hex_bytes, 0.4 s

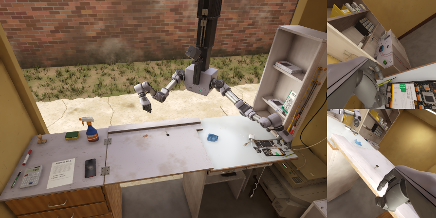R -128 986 1387, 10 98 -18, 48 -20 -85, 5, tips 15 32 124, 22 61 125, 5 43 74, -11 40 66, -27 38 60. L 878 1022 995, 16 99 -2, -57 11 81, 5, tips 16 -32 109, 22 -61 109, 5 -43 75, -11 -40 66, -27 -38 60. Base. Camera 1086, 0 57 82, 100 0 0

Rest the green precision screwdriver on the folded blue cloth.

800800800800800800F2580080080080080080080080080080080080080080080060B6D88458B88186E9EFE800800800800800800800800800800800800800800800800800800
